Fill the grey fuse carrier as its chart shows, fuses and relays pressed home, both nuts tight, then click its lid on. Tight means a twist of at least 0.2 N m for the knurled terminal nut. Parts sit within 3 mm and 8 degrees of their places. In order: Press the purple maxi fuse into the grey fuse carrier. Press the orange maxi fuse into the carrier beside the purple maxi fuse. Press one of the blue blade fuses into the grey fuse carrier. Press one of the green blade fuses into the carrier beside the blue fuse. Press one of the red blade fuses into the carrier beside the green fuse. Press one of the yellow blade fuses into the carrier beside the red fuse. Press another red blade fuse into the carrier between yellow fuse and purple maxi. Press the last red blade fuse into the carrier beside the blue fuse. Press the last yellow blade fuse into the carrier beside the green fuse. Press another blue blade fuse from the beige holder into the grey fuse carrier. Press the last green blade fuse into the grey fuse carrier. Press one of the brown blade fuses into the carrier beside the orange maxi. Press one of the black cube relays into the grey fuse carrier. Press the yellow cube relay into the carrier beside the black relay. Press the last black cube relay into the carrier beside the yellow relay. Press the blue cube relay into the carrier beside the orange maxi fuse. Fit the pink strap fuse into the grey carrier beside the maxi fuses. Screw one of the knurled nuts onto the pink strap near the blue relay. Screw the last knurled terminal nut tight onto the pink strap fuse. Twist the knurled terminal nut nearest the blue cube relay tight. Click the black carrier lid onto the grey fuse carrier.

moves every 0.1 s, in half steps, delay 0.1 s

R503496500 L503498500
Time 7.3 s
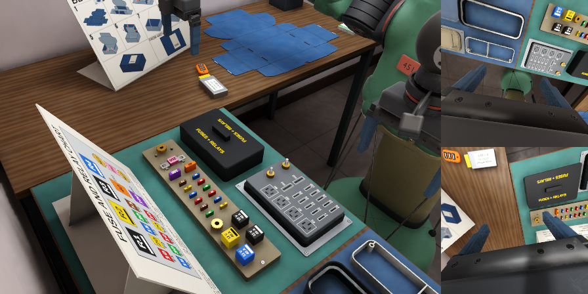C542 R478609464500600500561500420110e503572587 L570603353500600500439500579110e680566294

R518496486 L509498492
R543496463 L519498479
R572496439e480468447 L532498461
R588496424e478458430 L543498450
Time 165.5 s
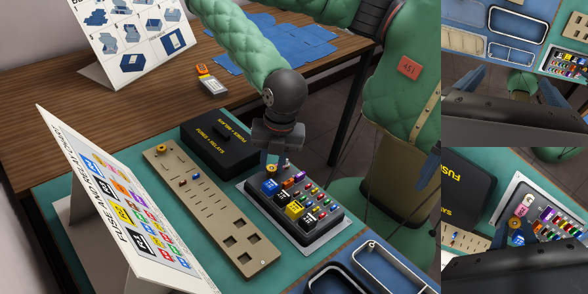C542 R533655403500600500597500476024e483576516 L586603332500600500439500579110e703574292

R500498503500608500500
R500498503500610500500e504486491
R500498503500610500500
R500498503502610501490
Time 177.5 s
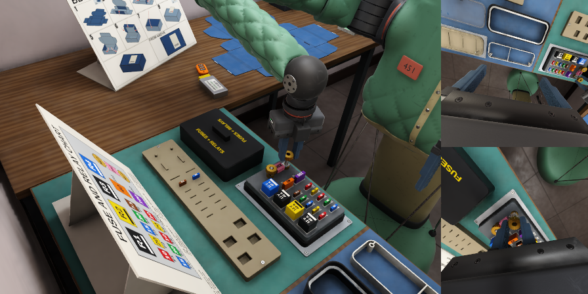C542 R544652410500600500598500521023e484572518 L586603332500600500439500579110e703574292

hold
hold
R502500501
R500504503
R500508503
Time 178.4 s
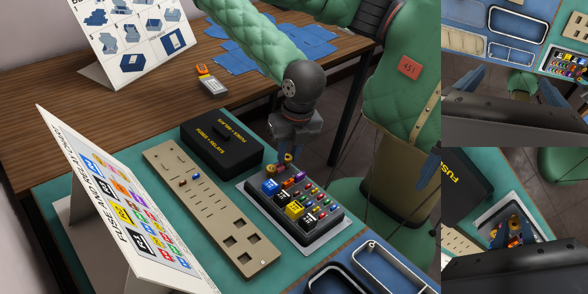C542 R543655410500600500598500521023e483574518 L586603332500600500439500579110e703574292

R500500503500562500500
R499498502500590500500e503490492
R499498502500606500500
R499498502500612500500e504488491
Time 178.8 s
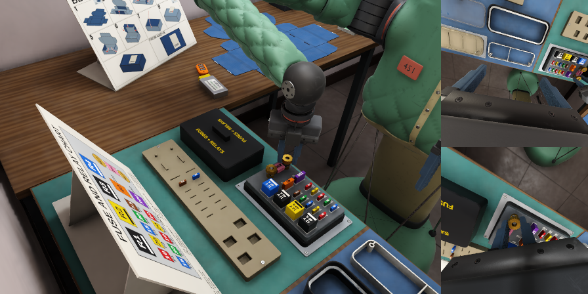C542 R543655410500600500595500469023e484572517 L586603332500600500439500579110e703574292

R500498503500612500500
R500498503500612500500e504486495
R500496503500612500500
R500496503502614501500e504484491
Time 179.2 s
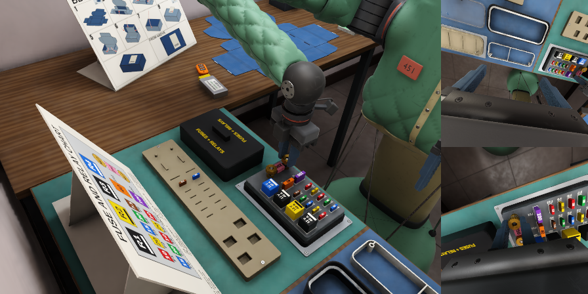C542 R543655410500600500540500409023e485568517 L586603332500600500439500579110e703574292

R500496503502612501500
R500496503500614500500e506482492
R500496503500614500500
R500496503502614501500e506480489
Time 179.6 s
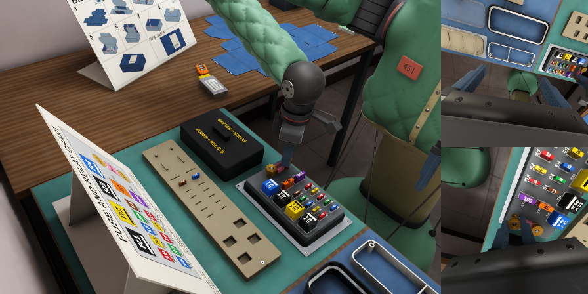C542 R543655410500600500459500409023e486564517 L586603332500600500439500579110e703574292

R500496503500614500500
R500496503500612500500e508478489
R500496503500614500500
R500496503500612500500e510476490
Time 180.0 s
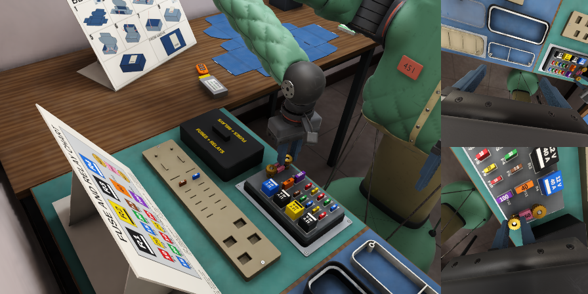C542 R544655410500600500405500470023e488559516 L586603332500600500439500579110e703574292

R500496503500614500500
R502496501500612500500
R502496501500612500500e511478486
R502496501500616500500
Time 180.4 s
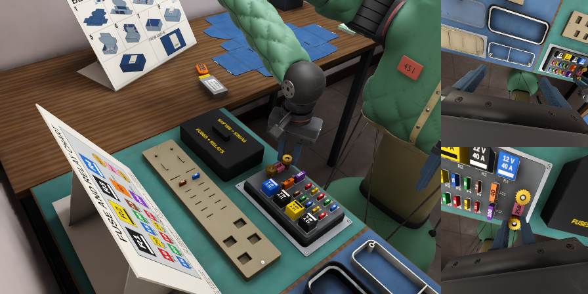C542 R544655410500600500414500552023e490554515 L586603332500600500439500579110e703574292

R500496500500612500500e512474484
R499496502500612500500
R499496502500614500500e515470484
R499496502500614500500
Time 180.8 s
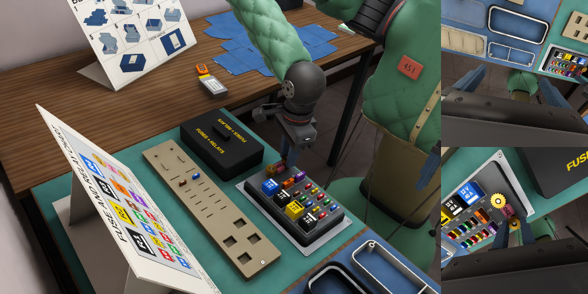C542 R544656410500600500482500598023e493547513 L587603332500600500439500579110e703574292

R499496502500608500500
R499496502500598500500e517472485
R499496502500562500500
R499496502500526500500
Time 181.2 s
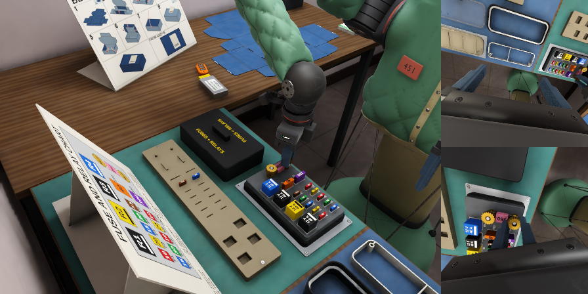C542 R544656410500600500554500584023e497540511 L586603332500600500439500579110e703574292

hold
hold
R500498503500500500500
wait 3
R500496503500466500510
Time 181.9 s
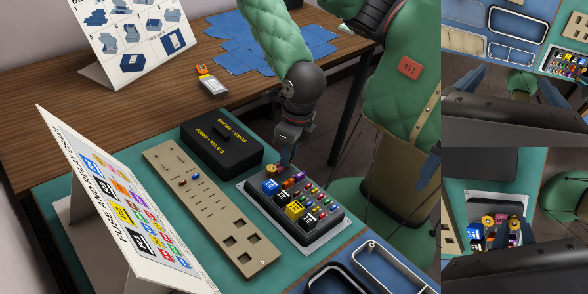C542 R544656410500600500558500581023e498538511 L586603332500600500439500579110e703574292

R498494503500432500506
R498494503500408500500e480536503
R500494503500396500500
R503496502500388500500e480538500
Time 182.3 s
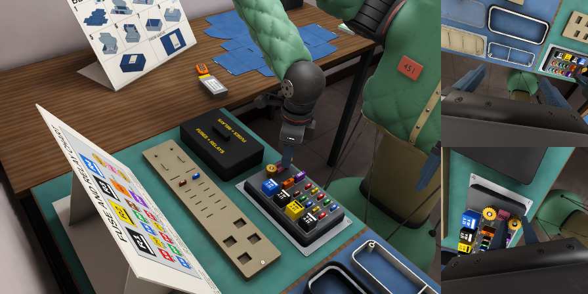C542 R543655410500600500520500598029e496543512 L586603332500600500439500579110e703574292

R500496503500388500500
R500496503500386500500e483538502
R500496503500388500500
R500496503500388500500e484534501
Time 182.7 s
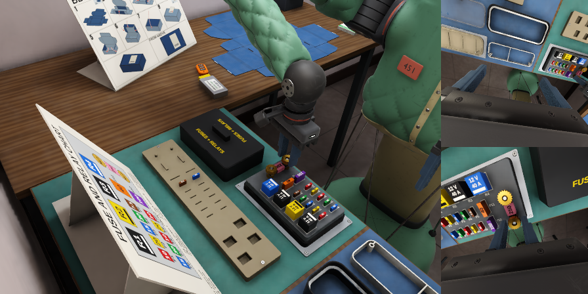C542 R544655410500600500440500580029e492550514 L586603332500600500439500579110e703574292

R500496503500388500500
R500498503500386500500e486532499
R500498503498390499500
R500496503498386499500e490530500
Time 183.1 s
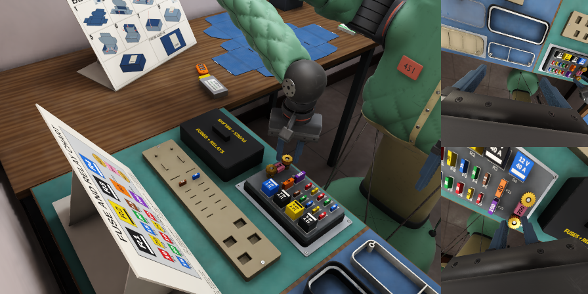C542 R543654410500600500401500510029e489556515 L586603332500600500439500579110e703574292

R500496503500390500500
R502498501500390500500e490530493
R500498500500386500500
R499498502500386500500e490526500
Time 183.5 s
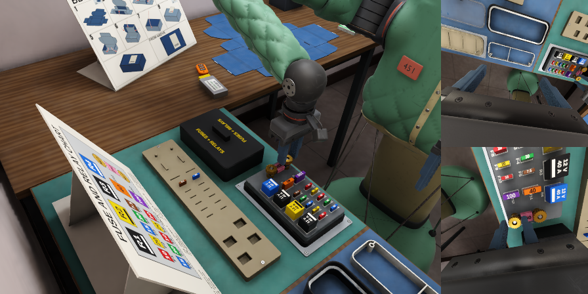C542 R544654410500600500426500433029e487561516 L586603332500600500439500579110e703574292

R500498503500390500500
R500498503500388500500e492524497
R502498501501388498500
R502498501500386500500e491524498
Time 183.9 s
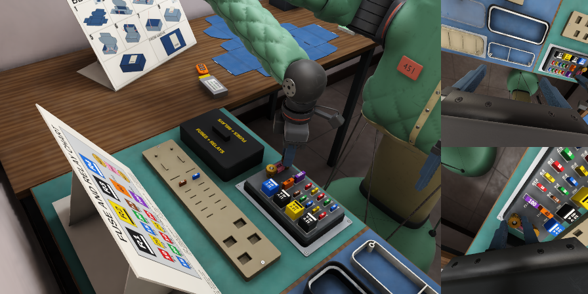C542 R543654410499600500500500400029e486566517 L586603332500600500439500579110e703574292

R500498503500388500500
R500498503500386500500e493522500
R500500503500388500500
R502498501500390500500e492526497
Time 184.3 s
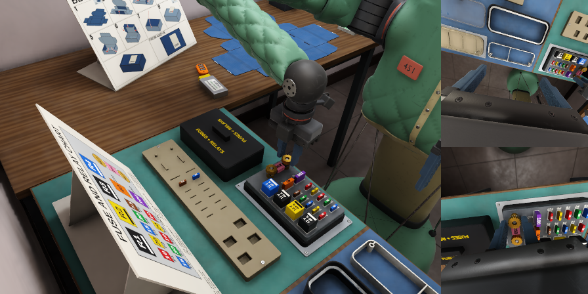C542 R543654410500600500575500434029e484570517 L586603332500600500439500579110e703574292

R502498501501394498500e494522495
R500498503500402500500
R500498503500436500500
R500498503500474500500
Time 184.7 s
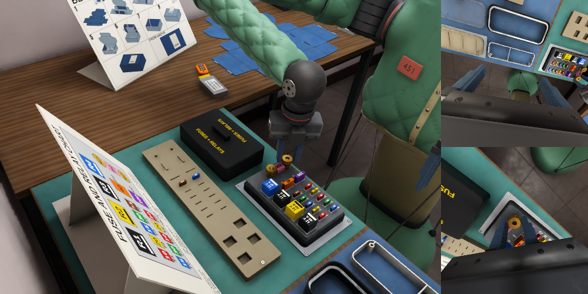C542 R544654410500600500600500506029e483574518 L586603332500600500439500579110e703574292

Re499500494
hold
hold
R502498501500532500489
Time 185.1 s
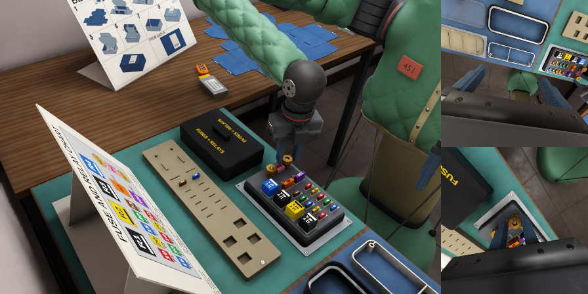C542 R543654410500600500598500518029e483574518 L586603332500600500439500579110e703574292

R499498502500566500500e501496496
R499498502500592500500
R500496503499604502500e502488497
R500496503499610502500
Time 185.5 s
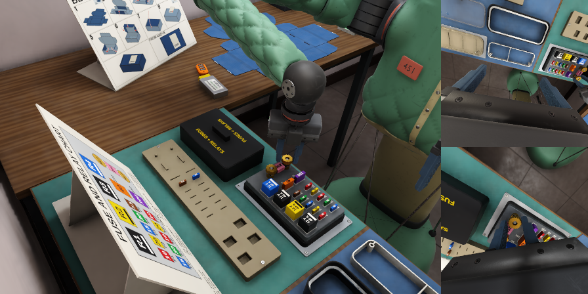C542 R543655410500600500597500476029e484573517 L586603332500600500439500579110e703574292

R500496503500614500500e504486495
R500496503500614500500
R500496503500612500492e505482494
R500496503499612502500
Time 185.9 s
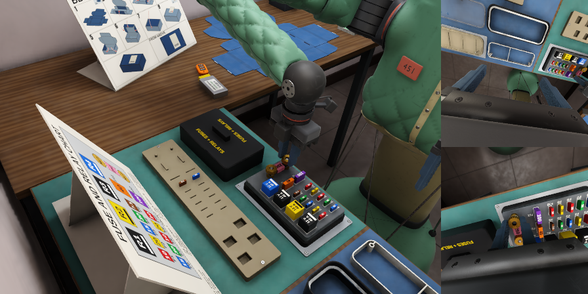C542 R543655410500600500548500412023e485569517 L586603332500600500439500579110e703574292

R500496503499612502500e506486489
R500496503500614500500e506484492
R500496503500612500500
R500496503500612500500e506484492
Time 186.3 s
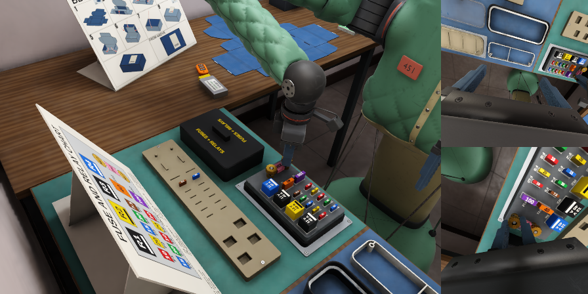C542 R543655410500600500467500406023e486564517 L586603332500600500439500579110e703574292

R500496503500612500500
R502496501500612500500e508482486
R502496501500614500500
R502496501500614500500e510478487
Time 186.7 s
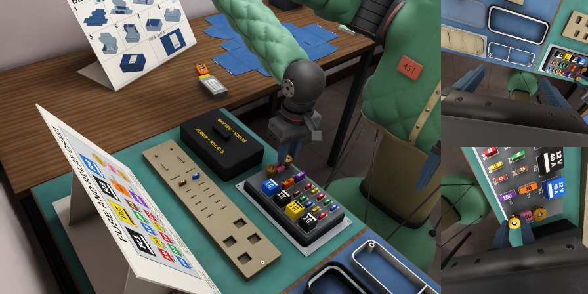C542 R543655410500600500408500461023e488560516 L586603332500600500439500579110e703574292

R500496503500610500500
R499496502500612500500e511480486
R499496502500614500500
R499496502500612500500e513474487
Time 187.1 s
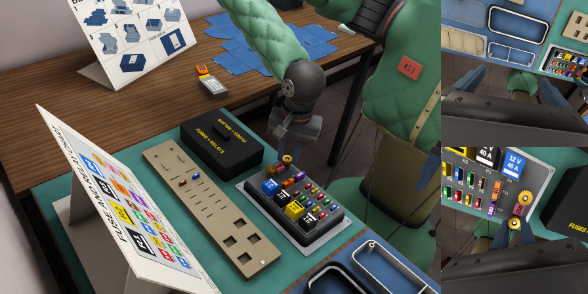C542 R544655410500600500410500543023e490554515 L586603332500600500439500579110e703574292

R499496502500612500500
R499496502502612501500
R499496502502612501500e514470485
R499496502500612503500
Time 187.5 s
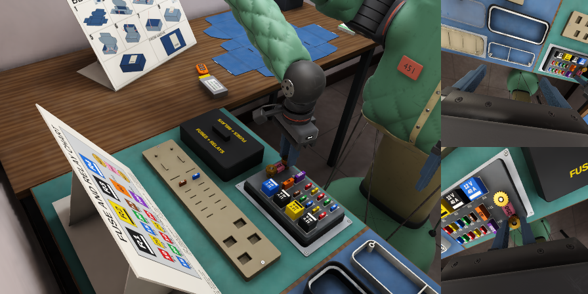C542 R544655410501600500471500596023e493548514 L586603332500600500439500579110e703574292

R499496502500608503500
R499496502500600500500e516472482
R499496502500562500500
hold
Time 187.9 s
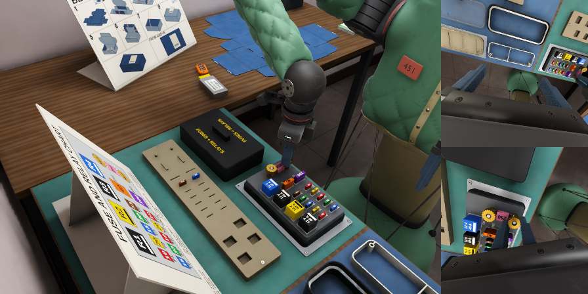C542 R544655410501600500549500587023e497541512 L586603332500600500439500579110e703574292

hold
hold
R500498503500500500500
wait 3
R500496503500468500510
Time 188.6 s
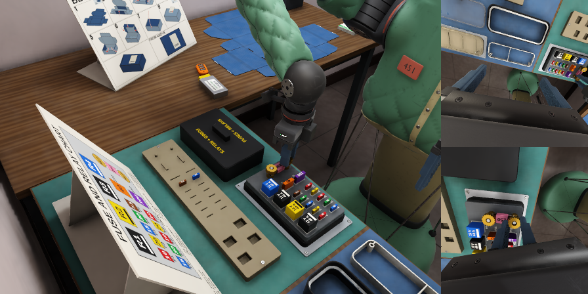C542 R544655410501600500557500582023e497539511 L586603332500600500439500579110e703574292

R499496502500434500506
R499496502500408500500e482534501
R500496503500396500500
R500496503500390500500
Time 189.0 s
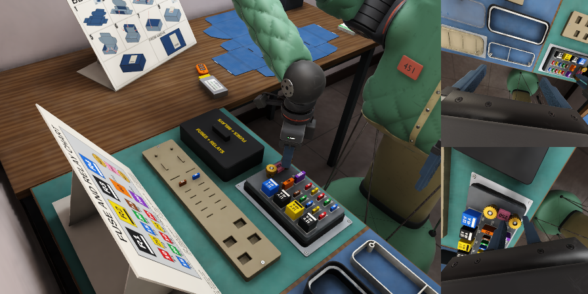C542 R544655410501600500519500598029e495543513 L586603332500600500439500579110e703574292

R500496503500388500500e482538501
R500498503500388500500
R502498504500388500500e483532502
R500496503498390499500
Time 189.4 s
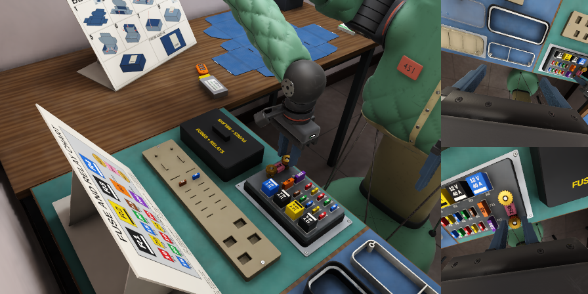C542 R544654410500600501440500580029e492551514 L586603332500600500439500579110e703574292

R500496503498390499500e486532502
R500498503500388500500
R500498503500386500500e488532496
R500498503500390500500
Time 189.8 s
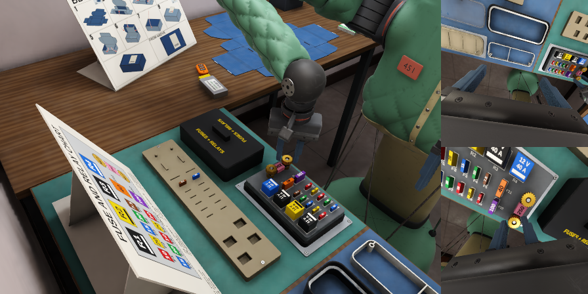C542 R544654410500600501400500509029e489556515 L586603332500600500439500579110e703574292

R500496503498390499500e490528500
R500498503498388499500
R499498502500386500500e491528496
R500500503500386500500
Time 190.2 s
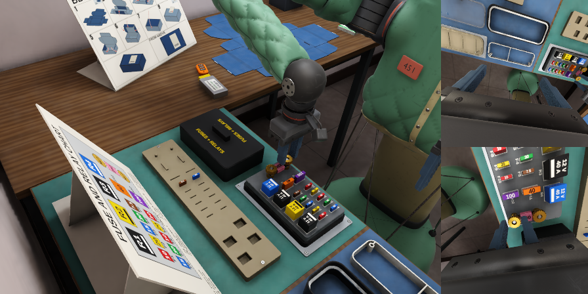C542 R543654410500600500426500433029e487562517 L586603332500600500439500579110e703574292

R502498501500388500500e491524498
R502498501500388500500
R502498501500390500500e491522498
R500498503500388500500
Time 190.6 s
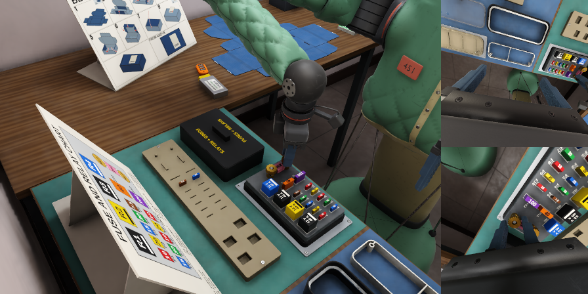C542 R543654410500600500501500400029e486566517 L586603332500600500439500579110e703574292

R500498503500388500500e494524495
R500500503501390498500
R500500500500388500500e494524495
R502500501498388499500
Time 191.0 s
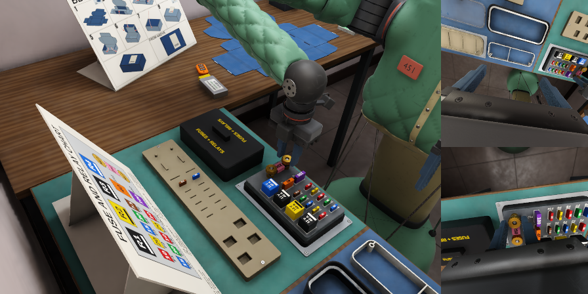C542 R543654410500600500574500433029e484571517 L586603332500600500439500579110e703574292

R500498503500392500500e495520496
R500498503500402500500
R502498501500436500500
hold
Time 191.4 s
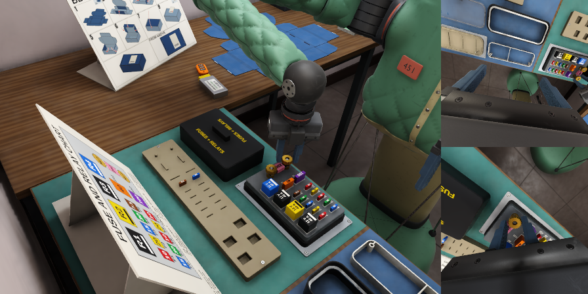C542 R543655410500600500600500506029e483574518 L586603332500600500439500579110e703574292

R500498503500496500500
hold
hold
R500496503500532500489e502494494
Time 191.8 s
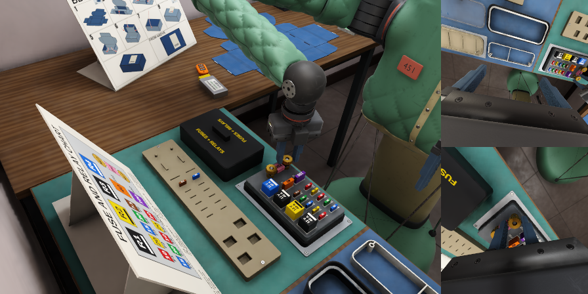C542 R544655410500600500599500517029e483575518 L586603332500600500439500579110e703574292

R499498502500566500500
R500498500499592502500e502490494
R499498502499606502500
R500498503500612500500e503490492
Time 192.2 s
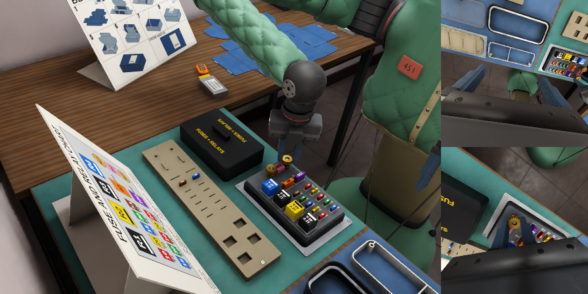C542 R544655410500600500597500476023e484573518 L587603332500600500439500579110e703574292

R500498503500614500492e504482495
R500498503500612500500
R500498503500614500500e504490491
R500498503499610502500
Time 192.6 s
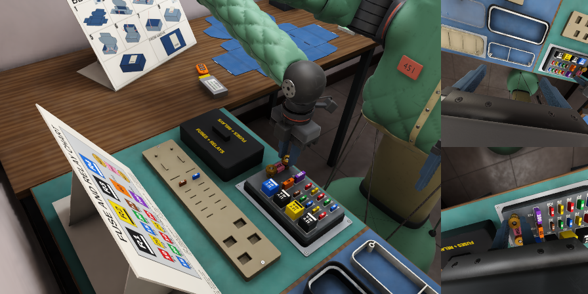C542 R543655410500600500547500412023e485569517 L586603332500600500439500579110e703574292

R500498503500612500500e506482492
R500498503500612500500
R500498503502612501500
R500498503500612500500e507486488
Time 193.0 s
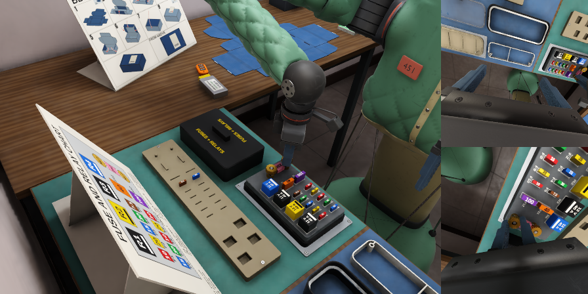C542 R543655410500600500466500406023e486565517 L586603332500600500439500579110e703574292

R500498503500612500500
R500498503502614501500e507480488
R500498503500610500500
R500498503500612500500e508480489
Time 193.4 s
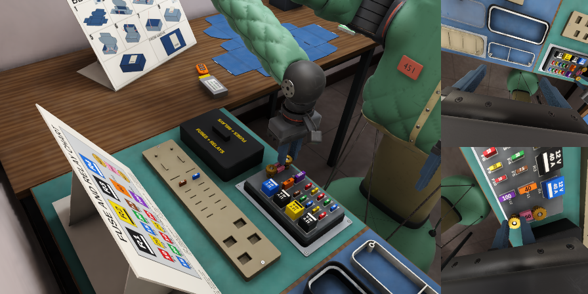C542 R544655410500600500408500462023e488560516 L586603332500600500439500579110e703574292

R500498503500614500500
R500498503502612501500e508476489
R500498503502612501500
R499498502502612501500e511476486
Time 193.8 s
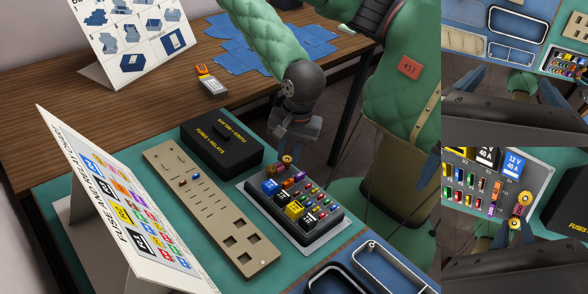C542 R544655410501600500410500543023e490555515 L586603332500600500439500579110e703574292

R499498502502610501500
R499498502502612501500e512474484
R499498502500612503500
R499498502502610501500e515470481
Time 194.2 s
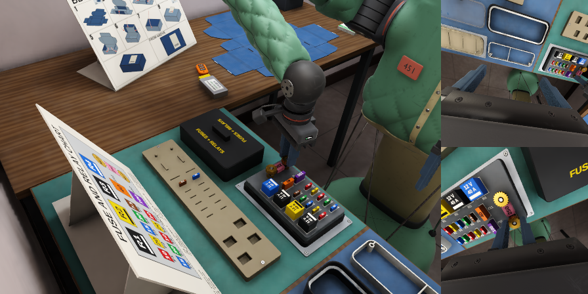C542 R544655410501600500472500596023e492549514 L586603332500600500439500579110e703574292

R499498502502608501500
R499498502502600501500
R499498502502564501500
hold
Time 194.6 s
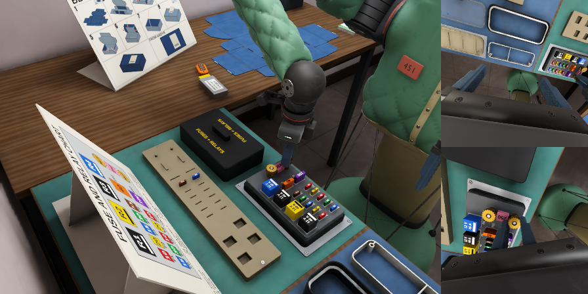C542 R544655410500600500548500588023e496542512 L586603332500600500439500579110e703574292

R499498502500504500500
hold
R500498503
hold
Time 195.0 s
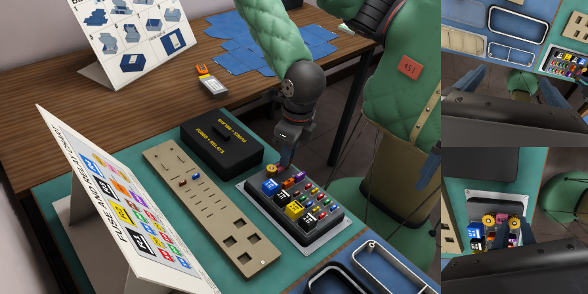C542 R544655410500600500558500582023e496541512 L586603332500600500439500579110e703574292

hold
hold
R500498503500500500500
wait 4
R500498503500468500510
R499498502500432500506
R499496502500410500500e483532499
